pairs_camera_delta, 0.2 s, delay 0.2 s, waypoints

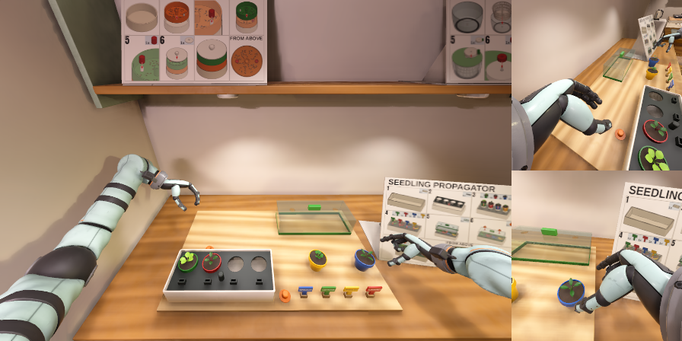R 406 247 526, -58 57 58, 34 -48 81, 48, tips 12 -2 105, 13 81 106, 5 37 62. L -223 117 585, 44 90 -3, -64 29 -71, 32, tips 12 -17 104, 18 -61 105, 4 -62 105. Base. Camera 597, 0 -86 -50

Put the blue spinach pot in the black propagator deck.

R: position x=-8 y=+10 z=+5 rotation rx=+0.6 ry=+4.4 rz=+4.3 grip=+1 thumb thumb_x=+0 thumb_y=-1 thumb_z=+0 index index_x=+0 index_y=+0 index_z=-1 middle middle_x=+0 middle_y=+0 middle_z=+0 | L: position x=+0 y=+0 z=+0 rotation rx=+0.1 ry=-0.2 rz=-0.3 grip=+1 thumb thumb_x=+0 thumb_y=+0 thumb_z=+0 index index_x=+0 index_y=+0 index_z=+0 middle middle_x=+0 middle_y=+0 middle_z=+0 | base forward=+1 left=+1 turn_left=+0.0
